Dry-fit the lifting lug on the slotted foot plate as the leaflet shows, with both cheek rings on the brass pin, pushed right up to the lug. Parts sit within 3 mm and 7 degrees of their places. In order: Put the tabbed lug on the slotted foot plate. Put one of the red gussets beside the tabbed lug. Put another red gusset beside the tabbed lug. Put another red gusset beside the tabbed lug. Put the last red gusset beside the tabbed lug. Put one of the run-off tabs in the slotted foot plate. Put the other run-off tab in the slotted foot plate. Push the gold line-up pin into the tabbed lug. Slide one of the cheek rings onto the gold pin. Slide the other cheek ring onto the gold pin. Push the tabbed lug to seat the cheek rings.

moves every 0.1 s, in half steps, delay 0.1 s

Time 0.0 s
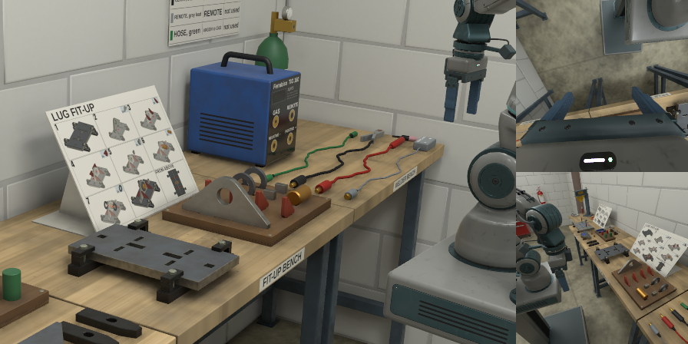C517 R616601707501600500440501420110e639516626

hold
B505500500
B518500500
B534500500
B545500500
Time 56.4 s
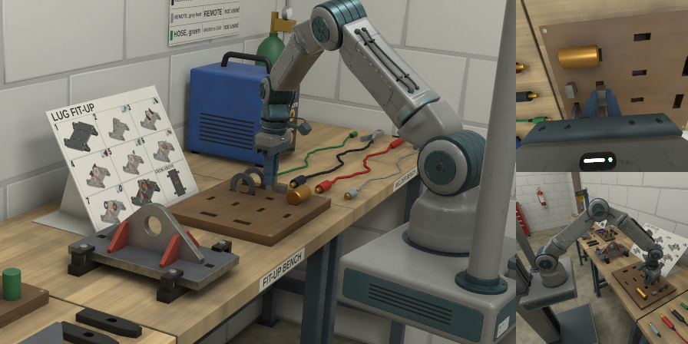C517 R518662764500600500453500412015e545552697

R473482396e493456428
R471498388e489464428
R471498386
R473498386
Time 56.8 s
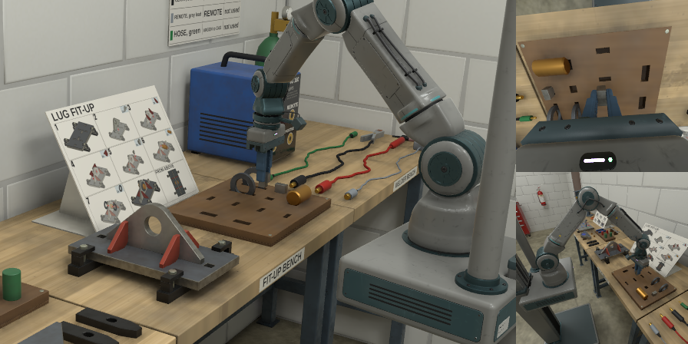C517 R512656743500600500453500412015e545542682

R473500386
R471500386
R471500388
R471500388
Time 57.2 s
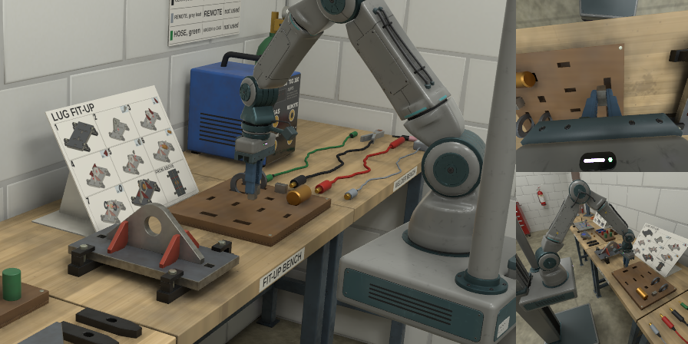C517 R507656722500600500453500412015e545536668

R471498388
R471498388e501490436
R473500388e499492436
R473500386
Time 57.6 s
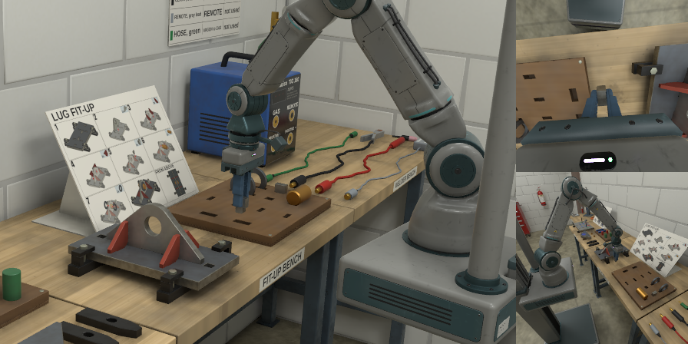C517 R500656697500600500453500412015e545533654

R471498388
R471500388
R471500388
R473504390
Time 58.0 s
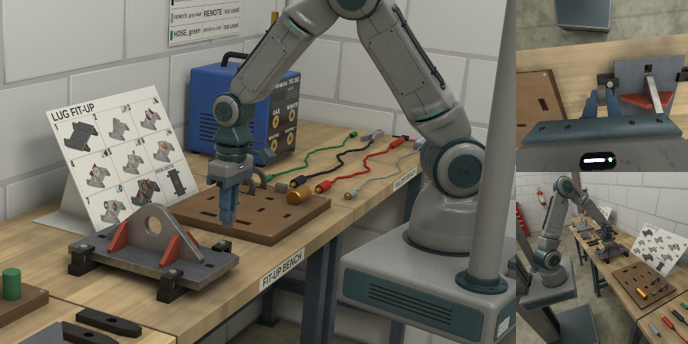C517 R494656673500600500453500412015e545532641

R475510398
R479524422
R485536448
R494536476
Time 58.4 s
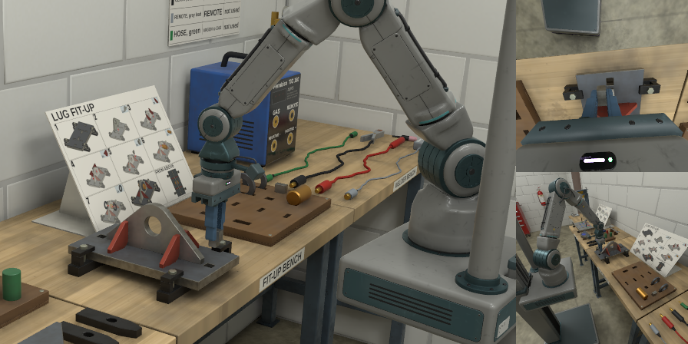C517 R487658650500600500453500412015e544534631

R498526494
R500512500
hold
hold
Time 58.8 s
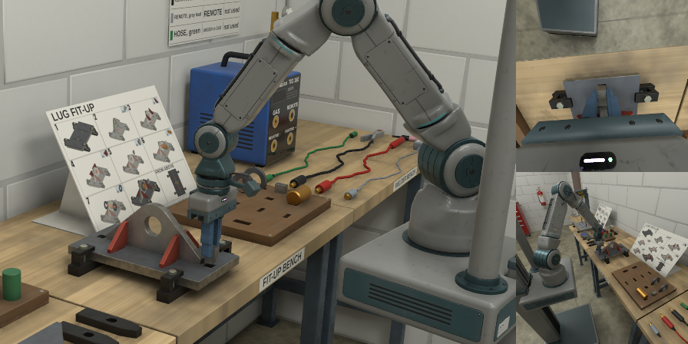C517 R486665645500600500453500412015e540537630

hold
R500502502
R500506500
R500508500
R500508500
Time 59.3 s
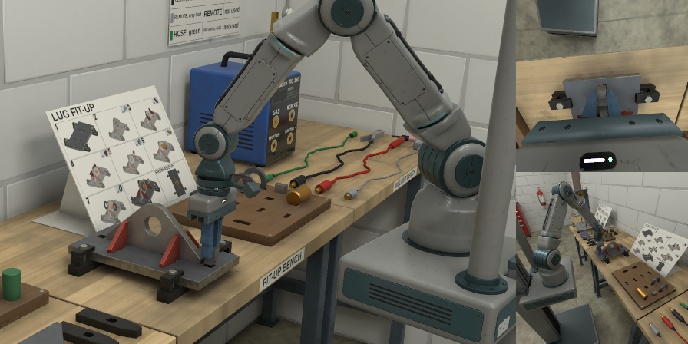C517 R486666645500600500453500412015e540538630

R500508502
R500508502
R502510500
R500510500
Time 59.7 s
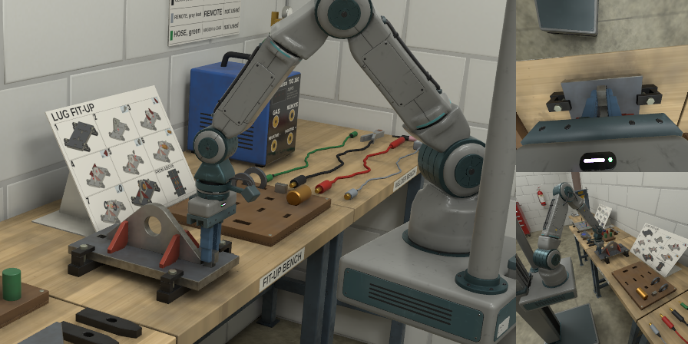C517 R486668645500600500453500412015e538539630

R500510500
R500508500
hold
hold
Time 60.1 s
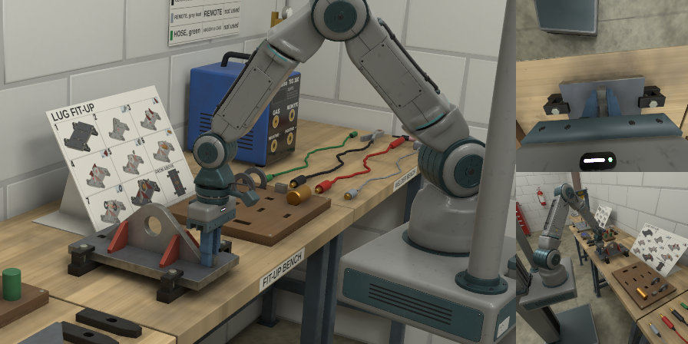C517 R486670645500600500453500412015e537540630

R500502500500500500517
hold
hold
hold
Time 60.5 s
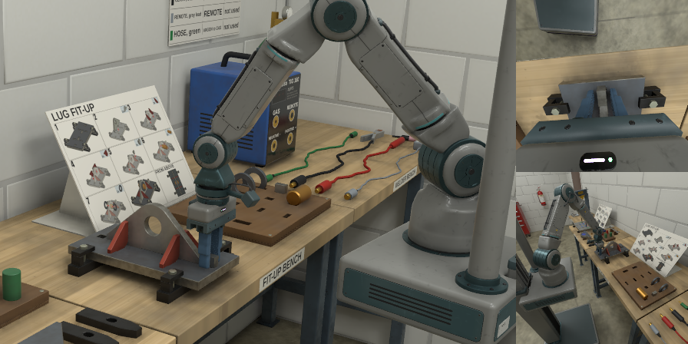C517 R486670645500600500453500412032e537540630

hold
hold
R502480500e512492490
R502462500e524482490
R504456508
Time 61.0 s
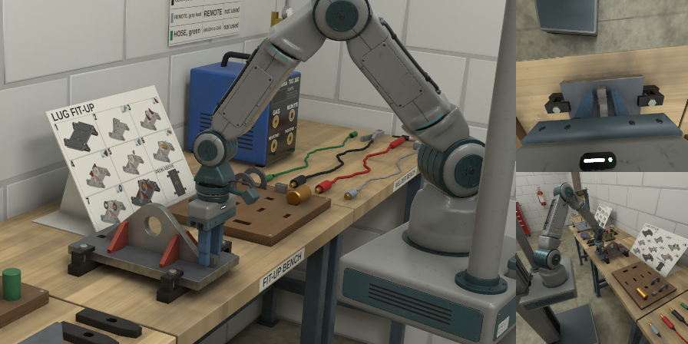C517 R486667645500600500453500412032e538539629

R506460524
R517470558
R527478590
R531490612
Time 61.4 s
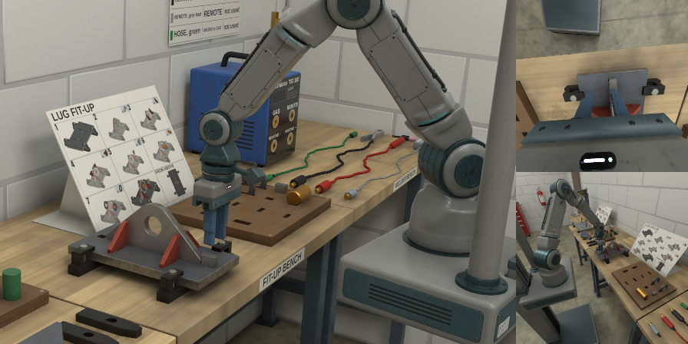C517 R489660654500600500453500412032e543534632

R533496618
R533500618
R533500618500500500503
R533500618
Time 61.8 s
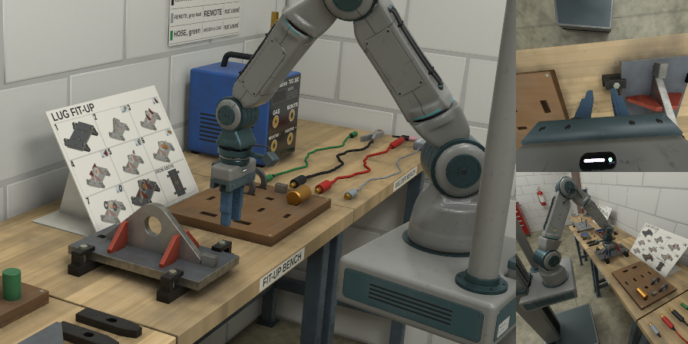C517 R495659676500600500453500412032e544533646

R533500618
R535500618e499512556
R535500618e497514556
R533500618
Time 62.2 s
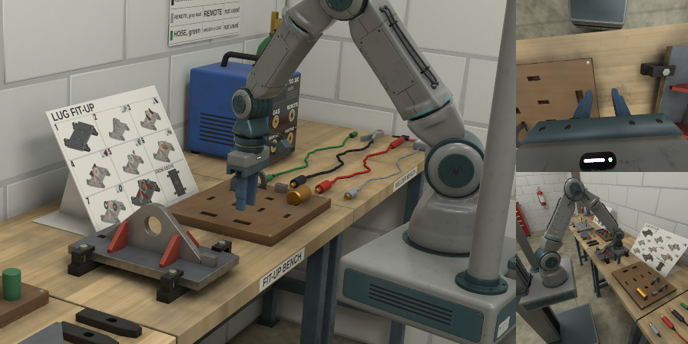C517 R504659705500600500453500412035e545534660

R533500620
R533500620
R533498618
R533498618
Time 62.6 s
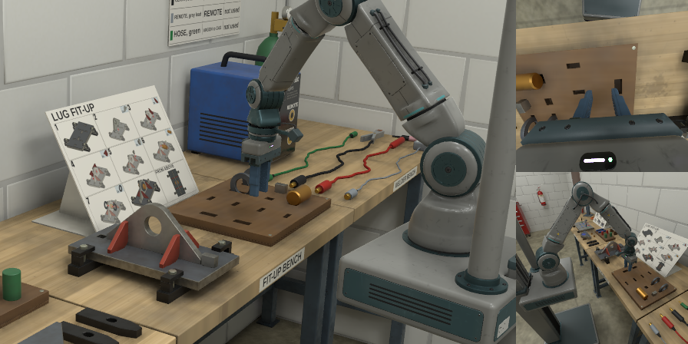C517 R511659731500600499453500412035e545538674

R533500618502500500503
R533500618
R535500618
R535502616
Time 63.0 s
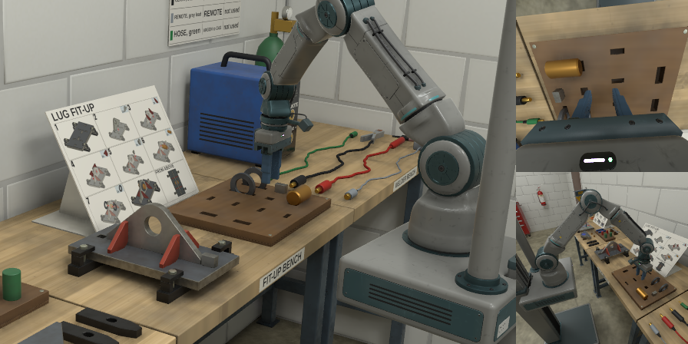C517 R518659753500600500453500412038e547545689

R531506612e509552566
R525518590e505554558
R519532564e503550546
R510532534
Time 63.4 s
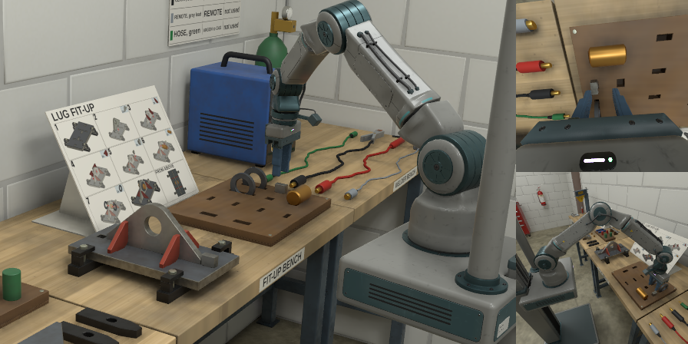C517 R525661776500600500453500412038e549557704

R502526514
R498514502
hold
hold
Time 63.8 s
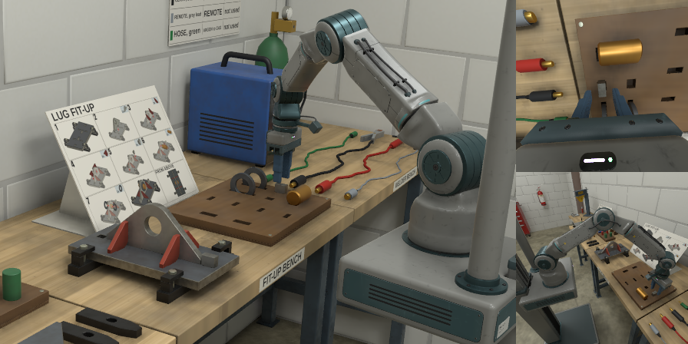C517 R526666781500600500453500412038e549562708

hold
R502510500
R502522500
R500530500
R500530500
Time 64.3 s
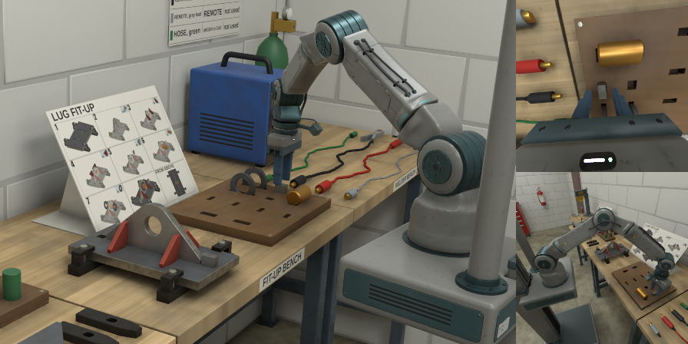C517 R527668781500600500453500412038e548563709

R500522500
R500514500
hold
hold
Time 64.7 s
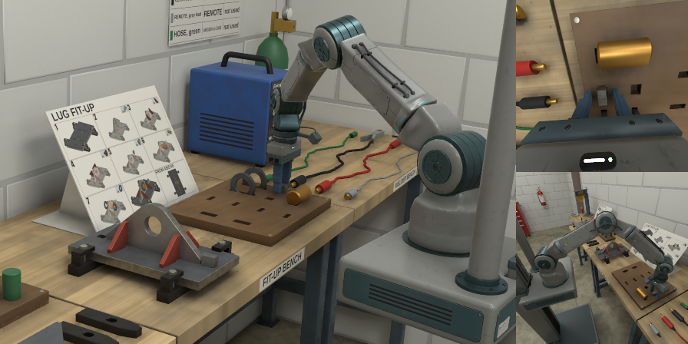C517 R527673781500600500453500412038e548566710

R500498500500500500462
hold
R500500500
hold
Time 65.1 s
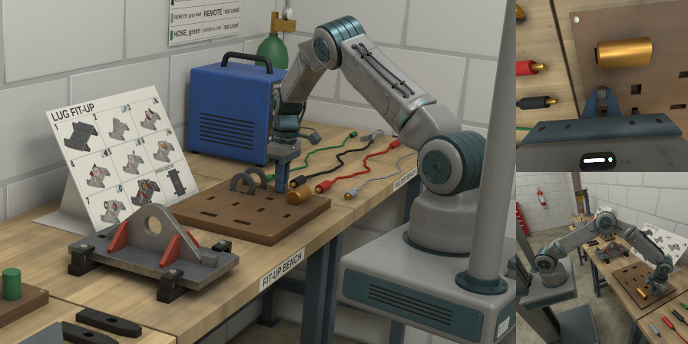C517 R527674781500600500453500412015e548566710

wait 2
R500482498
R500466498
R500454500
R496452496
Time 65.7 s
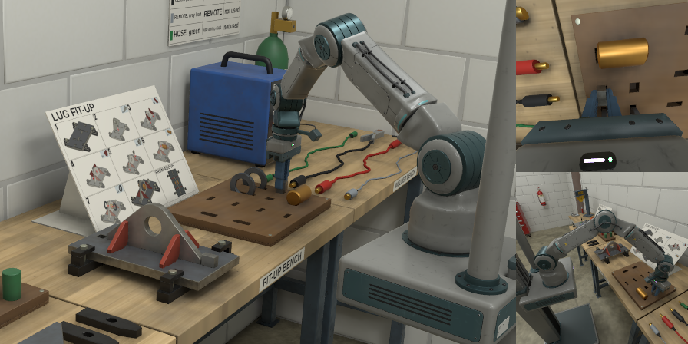C517 R526670781500600500453500412015e548564709

R480442478
R459438454
R437456431
R425484417
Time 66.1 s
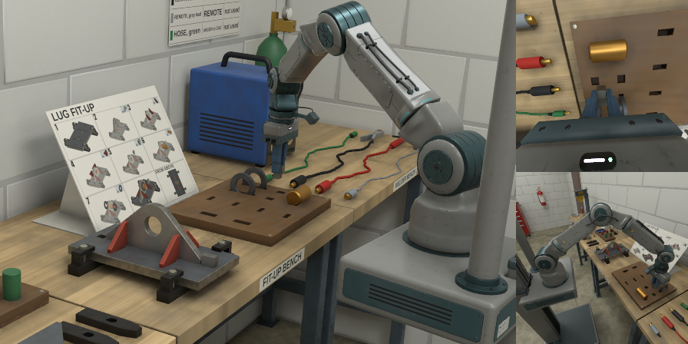C517 R522658776500600500453500412015e548556703

R419498413e461484440
R419498413
R419498411
R419500411
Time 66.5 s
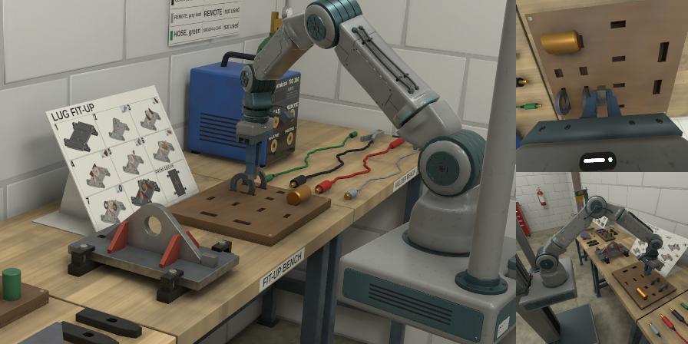C517 R505656758500600500453500412015e541552690

R419500413
R419500413
R419498413
R419498411e465510446
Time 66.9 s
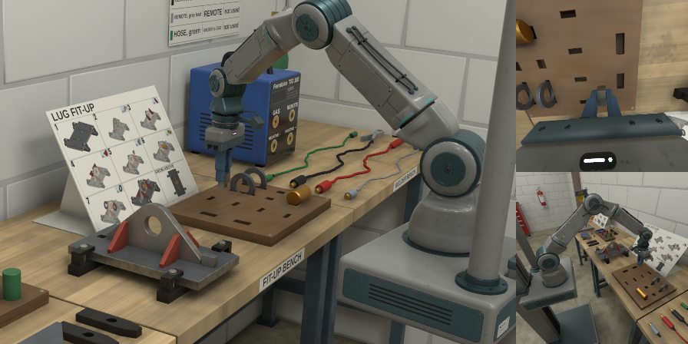C517 R487656739500600500453500412015e534551679

R419498411
R419500411
R419500413
R419500413
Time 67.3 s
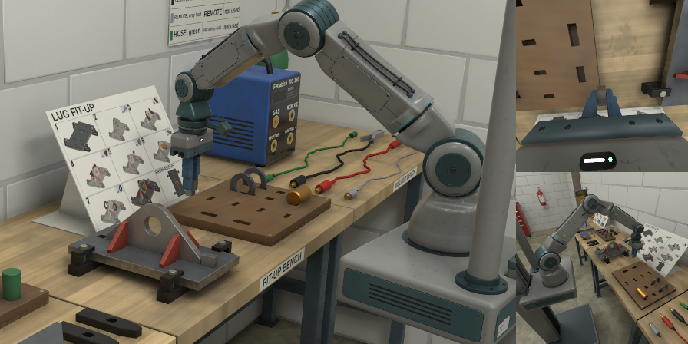C517 R469656719500600500453500412015e527554668

R419500413
R419498413
R419498413
R419500413
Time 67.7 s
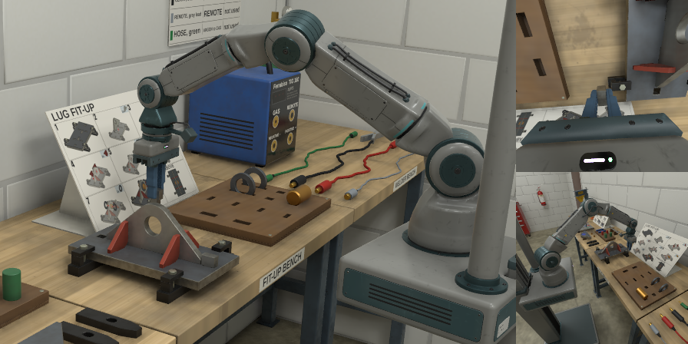C517 R453656703500600500453500412015e520560659

R421504415e466558464
R425508419e466566470
R441524437e472564482
R461538458e478556490
